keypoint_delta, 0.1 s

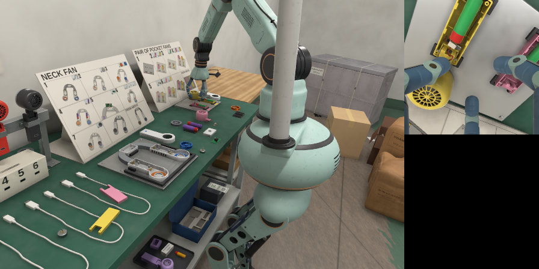R 19 467 1412, 0 100 1, -43 1 -90, 56, tips 0 -36 147, 32 18 147, -31 18 147. Base. Camera 1315, 4 44 90, 100 -8 0

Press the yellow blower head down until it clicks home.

R500507500498500496502500504i499500500m500500500
